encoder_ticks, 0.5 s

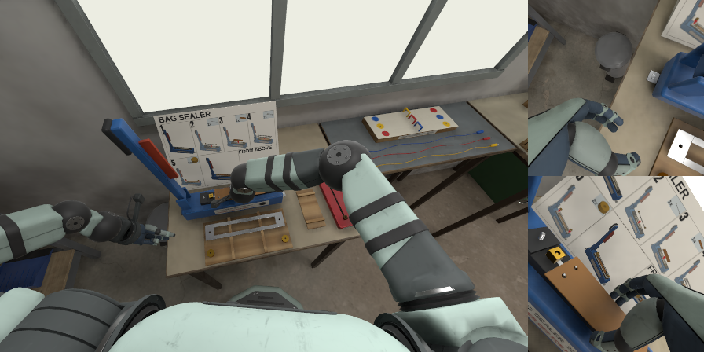R joints 89 -13 58 77 49 32 -16, 486 120 91, 2 0 -100, 96 27 2, 47, tips 12 10 105, 20 70 105, 5 70 105, -8 34 51. L joints 152 85 -10 123 41 8 25, 311 321 92, 10 -76 -64, -11 -65 75, 40, tips 13 -13 104, 20 -65 105, 5 -66 105, -8 -34 56. Torso joints 839. Base. Head 4 57. Camera 124 8 759, 54 4 -84, 7 -100 0
3057,1903,2711,2929,2609,2411,1864,47,12,10,105,20,70,105,5,70,105,-8,34,51,3778,3016,1937,3446,2515,2144,2337,40,13,-13,104,20,-65,105,5,-66,105,-8,-34,56,839,0,0,2048,2093,2696

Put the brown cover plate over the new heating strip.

3055,1902,2706,2927,2604,2410,1863,45,13,10,105,20,69,105,5,69,105,-8,34,51,3611,2981,2104,3471,2513,2189,2330,47,13,-9,104,20,-69,105,5,-69,105,-8,-34,56,840,0,0,2048,2093,2696
